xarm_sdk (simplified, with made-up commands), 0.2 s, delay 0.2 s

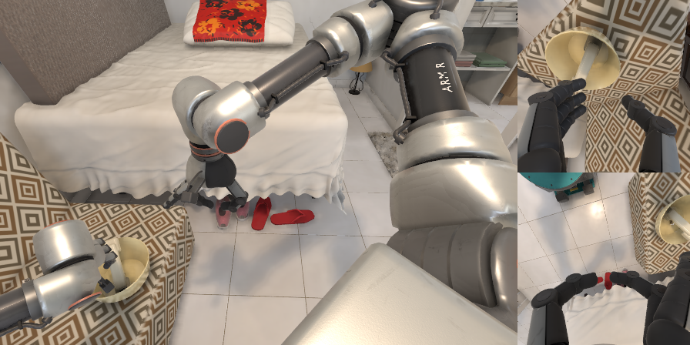R 438 -231 387, 1 0 -100, 80 59 1, 15, tips 0 -17 128, 23 103 129, 0 16 130, -23 100 131. L 631 47 209, 47 9 -88, -20 98 -1, 54, tips 0 37 145, 23 -34 147, 0 -35 147, -23 -35 147. Base. Camera 113 -56 794, 56 -51 -65, -67 -74 0
right.set_servo_cartesian([437.8, -230.8, 386.8, 179.6, 0.1, 126.4])
right.set_gripper_position(103)
right.move_thumb(0.0, -17.4, 128.4)
right.move_index(23.0, 102.7, 129.0)
right.move_middle(0.0, 15.6, 130.5)
right.move_ring(-23.0, 100.5, 131.1)
left.set_servo_cartesian([631.4, 47.0, 208.7, -179.4, 28.7, -168.2])
left.set_gripper_position(362)
left.move_thumb(0.0, 36.7, 145.3)
left.move_index(23.0, -34.5, 146.8)
left.move_middle(0.0, -34.7, 146.8)
left.move_ring(-23.0, -34.5, 146.6)
base.move(0.0, 0.0, 0.0)

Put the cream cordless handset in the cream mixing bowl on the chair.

right.set_servo_cartesian([437.8, -230.8, 386.7, 179.6, 0.1, 126.4])
right.set_gripper_position(104)
right.move_thumb(0.0, -17.1, 128.9)
right.move_middle(0.0, 16.2, 130.3)
right.move_ring(-23.0, 103.5, 128.1)
left.set_servo_cartesian([577.8, 91.6, 233.2, -179.9, 28.4, -146.2])
left.set_gripper_position(363)
left.move_thumb(0.0, 37.0, 145.3)
left.move_index(23.0, -34.8, 146.8)
left.move_middle(0.0, -34.5, 146.8)
left.move_ring(-23.0, -35.3, 146.7)
